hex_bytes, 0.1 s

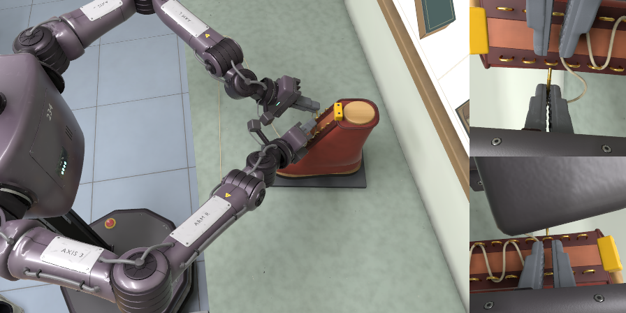R 117 881 605, 59 30 74, 48 -87 -3, 9. L 135 889 668, 87 48 -1, -48 87 3, 3. Base. Camera 1103, -7 86 51, 100 8 0

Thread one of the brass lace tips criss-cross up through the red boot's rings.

7FE801825800800800EA682F8007FF800800800FFF800800800
